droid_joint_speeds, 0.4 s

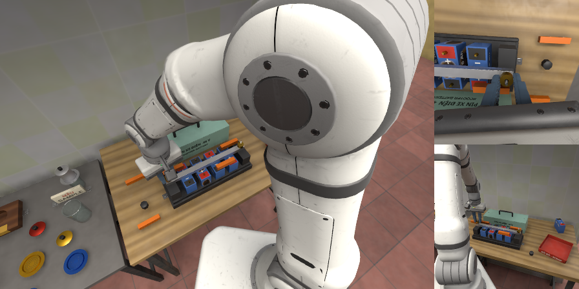R joints -60 14 124 -1 42 -166, 268 352 864, 1 0 -100, -73 69 -1, 21. Torso joints 387. Base. Head 8 53. Camera -3 161 1410, 60 9 -79, 14 -99 0

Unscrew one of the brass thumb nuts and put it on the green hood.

[0.00, -0.06, -0.03, 0.00, 0.09, 0.00, 1.00, 0.000, 0.000, 0.000, 0.000, 0.00, 0.00]
